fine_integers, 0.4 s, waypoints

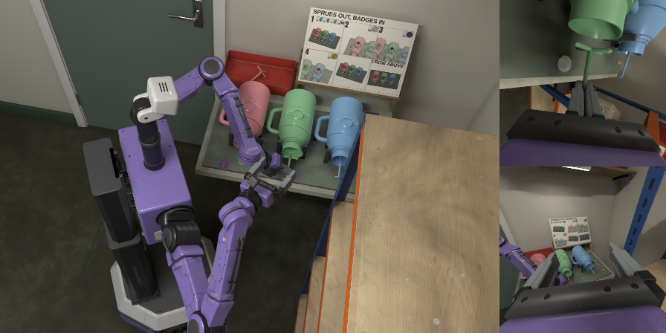R 381 -216 481, 81 59 -7, 59 -78 20, 94. L 533 -14 82, 71 -18 -68, 60 -35 72, 6. Base. Camera -5 -954 1777, 20 50 -84, 95 -32 4
38136,-21578,48098,-19263,-8537,-19202,9400,53343,-1356,8234,20635,13122,7297,636,0,0,0

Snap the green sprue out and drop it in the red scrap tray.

38131,-21526,48109,-19259,-8547,-19202,9400,47397,1496,12446,21725,12059,8047,25,2,-1,6
